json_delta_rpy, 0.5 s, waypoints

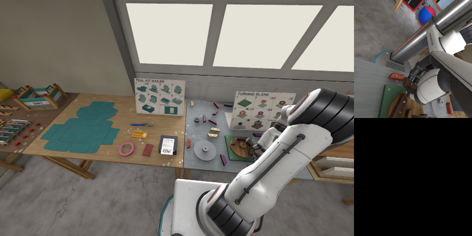R 369 -298 100, 9 17 -98, -91 41 -1, 17, tips 22 48 176, 33 87 178, 9 87 177, -14 60 79, -31 60 72. Base. Camera 19 162 799, 65 6 -76, 9 -100 0

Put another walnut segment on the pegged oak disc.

{"arm": {"position": {"x": 46.8, "y": 89.9, "z": 1.1}, "rotation": {"roll": 1.2, "pitch": 0.1, "yaw": -33.3}, "grip": 0.03, "thumb": {"thumb_x": 1.0, "thumb_y": 11.4, "thumb_z": -3.3}, "index": {"index_x": -0.9, "index_y": -6.2, "index_z": -1.8}, "middle": {"middle_x": 0.4, "middle_y": -5.0, "middle_z": -2.2}, "ring": {"ring_x": -0.5, "ring_y": -0.2, "ring_z": 0.0}, "little": {"little_x": 0.7, "little_y": -0.3, "little_z": 0.4}}}
